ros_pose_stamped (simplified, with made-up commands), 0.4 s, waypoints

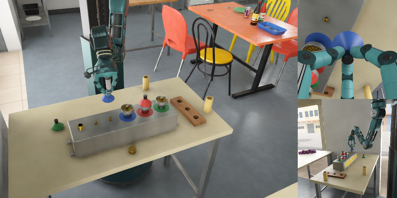R 352 -292 215, 0 0 -100, -90 43 0, 11, tips 0 -14 151, 12 7 151, -12 7 152. Base. Camera 1113 -775 831, -58 56 -59, 68 74 3
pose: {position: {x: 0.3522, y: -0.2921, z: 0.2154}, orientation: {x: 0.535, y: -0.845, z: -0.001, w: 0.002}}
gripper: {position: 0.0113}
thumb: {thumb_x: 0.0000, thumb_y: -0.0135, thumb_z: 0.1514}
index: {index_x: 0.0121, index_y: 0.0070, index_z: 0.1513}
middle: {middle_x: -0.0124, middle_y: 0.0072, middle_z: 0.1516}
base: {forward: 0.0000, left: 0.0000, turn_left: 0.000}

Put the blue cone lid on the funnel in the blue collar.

pose: {position: {x: 0.4133, y: -0.2554, z: 0.2118}, orientation: {x: 0.612, y: -0.791, z: 0.001, w: 0.000}}
gripper: {position: 0.0000}
thumb: {thumb_x: 0.0000, thumb_y: -0.0049, thumb_z: 0.1474}
index: {index_x: -0.0001, index_y: 0.0000, index_z: 0.1444}
middle: {middle_x: -0.0002, middle_y: 0.0004, middle_z: 0.1447}
